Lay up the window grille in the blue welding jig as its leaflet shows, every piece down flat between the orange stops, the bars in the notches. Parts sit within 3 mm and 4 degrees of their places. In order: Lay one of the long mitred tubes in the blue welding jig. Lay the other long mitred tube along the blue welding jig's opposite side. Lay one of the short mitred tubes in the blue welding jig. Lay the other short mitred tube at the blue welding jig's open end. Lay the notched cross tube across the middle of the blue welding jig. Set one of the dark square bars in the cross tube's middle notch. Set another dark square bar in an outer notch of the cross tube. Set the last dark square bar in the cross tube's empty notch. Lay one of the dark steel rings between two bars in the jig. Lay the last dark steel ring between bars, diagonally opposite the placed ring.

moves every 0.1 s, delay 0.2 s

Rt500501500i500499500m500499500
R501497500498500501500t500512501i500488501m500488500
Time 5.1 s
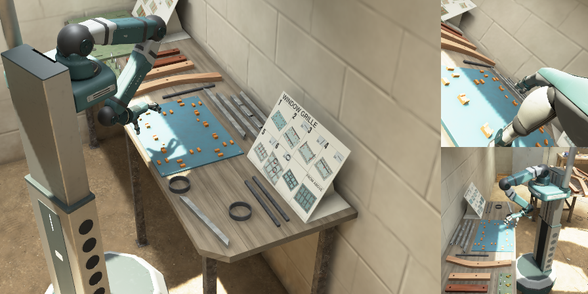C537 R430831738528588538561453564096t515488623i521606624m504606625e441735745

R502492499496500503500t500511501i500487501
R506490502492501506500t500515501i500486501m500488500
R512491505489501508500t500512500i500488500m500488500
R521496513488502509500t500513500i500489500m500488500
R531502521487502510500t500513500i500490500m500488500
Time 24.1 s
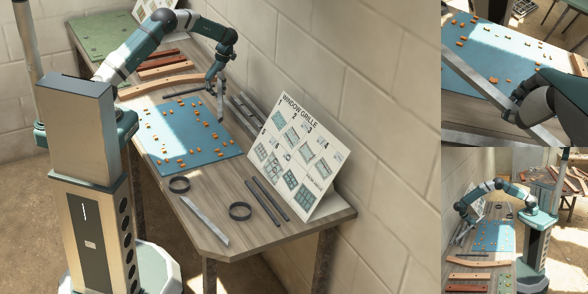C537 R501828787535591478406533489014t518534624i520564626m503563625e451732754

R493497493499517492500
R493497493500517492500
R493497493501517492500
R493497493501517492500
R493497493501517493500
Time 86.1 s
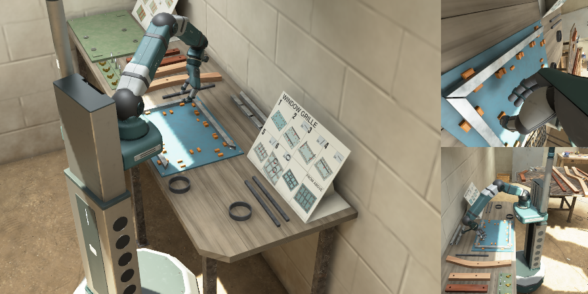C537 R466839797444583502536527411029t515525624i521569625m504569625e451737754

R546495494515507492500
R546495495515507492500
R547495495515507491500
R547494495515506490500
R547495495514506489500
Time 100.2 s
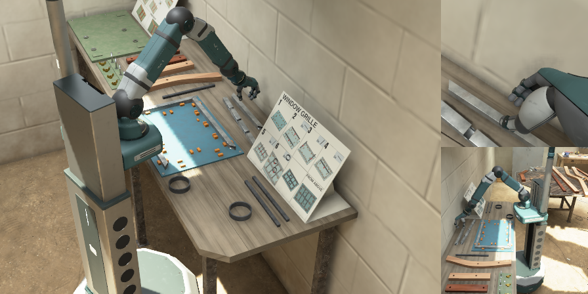C537 R529836792489597521591501542030t515524625i521569625m504570626e468719727

hold
hold
R500511499
R501522499
R501529500
R500529500
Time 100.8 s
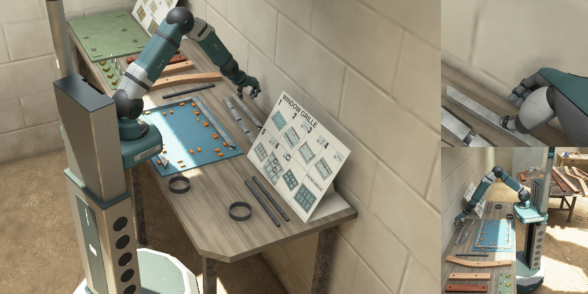C537 R530837792490597522591500541030t515524625i521569625m504570626e468720727

R500524500
R500517500
R500513500
R500511499
hold
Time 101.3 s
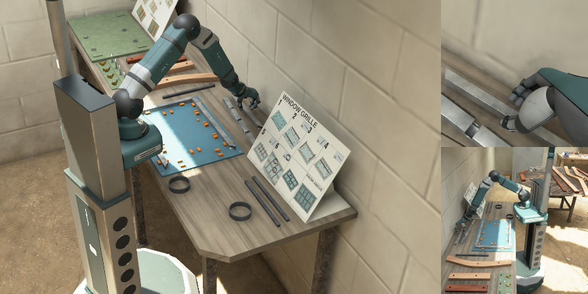C537 R530850793490597522591500541030t515524625i521569625m504570626e473728731

R500502500
hold
hold
Rt500506500i500495500m500494500
hold
Rt500506500i500495500m500494500
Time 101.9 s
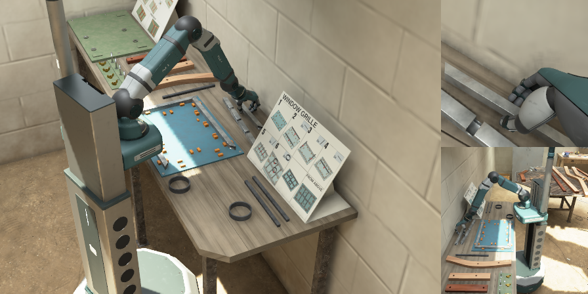C537 R530853793490597522591500541030t515524625i521569625m504570626e474730732

Rt500505500i500495500m500494500
Rt500504500i500495500m500494500
Rt500500499i500494500m500499500
Rt501510497i499495498m500497498
Rt502520493i499490496m500494496
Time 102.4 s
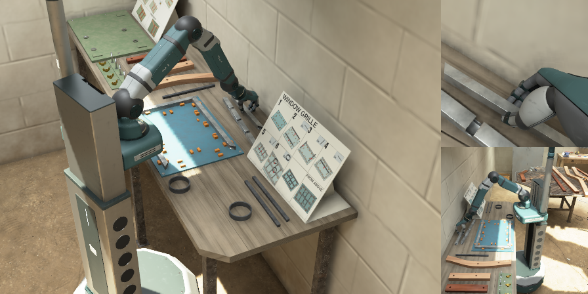C537 R530853793490597522591500541017t515530625i521562626m504562626e474730732

Rt503528490i499486494m500491496
Rt503526490i499485494
hold
hold
Rt504525490
Ri500487495
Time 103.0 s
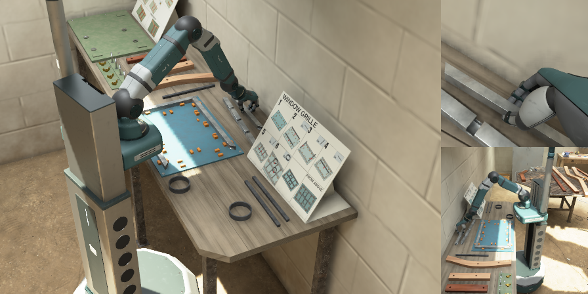C537 R530853793490597522591500541014t515532624i520561625m504562625e474730732

Rm501490496
Rt505524491i500486495
hold
Rt504524491m500490496
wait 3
R500492499
R500484499
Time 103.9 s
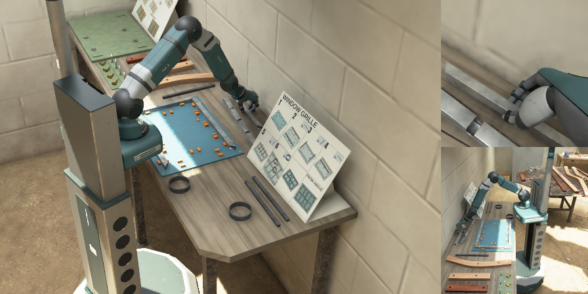C537 R530853793490597522591500541014t516533624i521562625m504562626e474730732

R496476500
R489471501500499500500
R474474504500496500500
R458482505500494500500
R449489506501493500500
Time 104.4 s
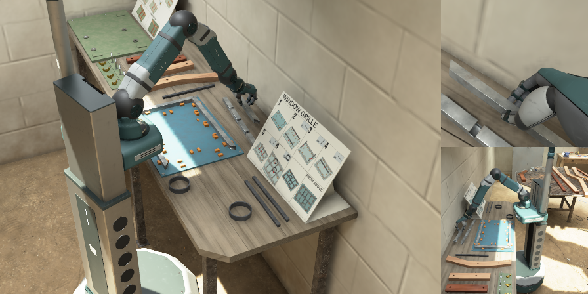C537 R527843793489597522591500542014t517533624i521562625m504561625e470724730

R447492507501493501500
R446494507501492501500
R446495508501492501500
R445495508501491501500
R445494509501491501500
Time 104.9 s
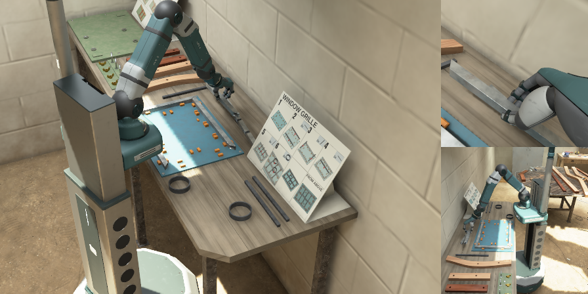C537 R500838795486596522584500554014t517533624i521562625m504561625e458714729

R445494509501491501500
R445494509502491502500
R445494510502491502500
R445495511502490502500
R445494512502490502500
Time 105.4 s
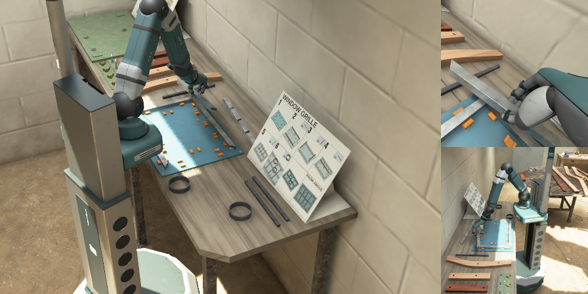C537 R472836799481596522575499567014t517533624i521562625m504561625e446709729

R445494512502491502500
R446494512502491503500
R446494512502491503500
R445493513503491503500
R445493514503491503500
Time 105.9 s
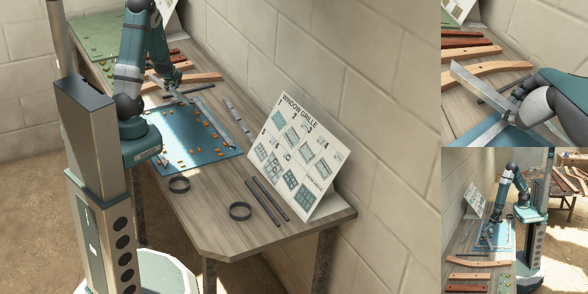C537 R445833804474594521562499578014t517533624i521562625m504561625e434706729

R445494515502491504500
R446494515502492504500
R446494516502492504500
R446495516502492504500
R447495517502493505500
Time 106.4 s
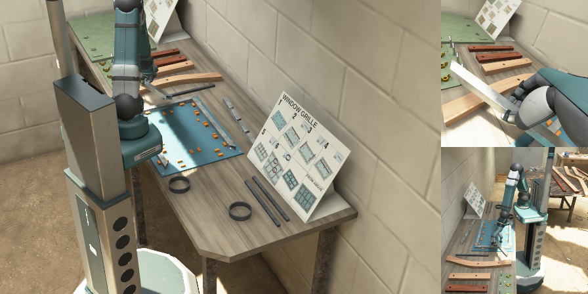C537 R417830811466592520549499587014t517533624i521562625m504561625e424706731

R447495517502494505500
R447494517502494505500
R448495517502494504500
R451495516501494504500
R454496515501495504500
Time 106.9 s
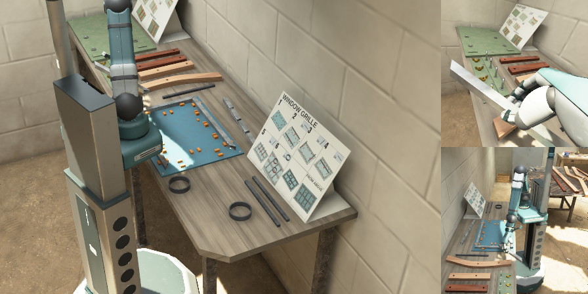C537 R390827820456588518538500592014t517533624i521562625m504561625e414709734

R464496512501497504500
R475497508501498503500
R487497504
hold
R498499500
